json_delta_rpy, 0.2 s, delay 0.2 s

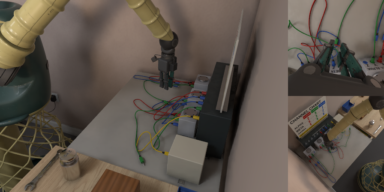R 767 -174 120, 0 0 -100, 86 51 0, 20. Base. Camera 401 -1113 709, 21 81 -55, 97 -26 0

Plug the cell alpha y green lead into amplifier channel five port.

{"arm": {"position": {"x": -6.7, "y": 11.2, "z": -12.0}, "rotation": {"roll": 0.0, "pitch": 0.0, "yaw": 0.5}, "grip": 0.15}}
